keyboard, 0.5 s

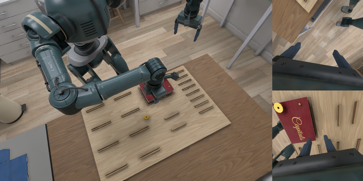R 33 609 312, -1 100 0, 47 0 -88, 42. L 234 580 683, 0 100 -1, -81 1 59, 110. Base. Camera 700, -7 86 50, 100 8 0

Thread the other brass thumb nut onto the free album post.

R> a30 f10 s64 i1 q60
